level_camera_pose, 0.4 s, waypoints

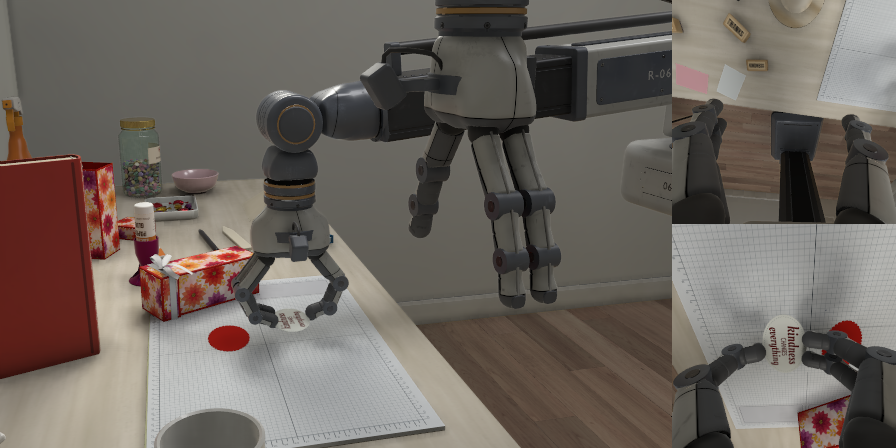R -54 348 773, 0 100 0, -97 0 -25, 35, tips 0 -27 129, 12 25 130, -12 25 130. L 95 153 470, 0 100 0, -34 0 94, 126, tips 0 75 145, 12 -74 147, -12 -74 147. Camera 1136, 0 28 96, 100 0 0
R487587443500600500403500475035t500500500i500500500m500500500 L524538368500600500466500594126t500500500i500500500m500500500

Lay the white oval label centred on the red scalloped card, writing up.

R473587443492600498403492477034t500501500m500500501
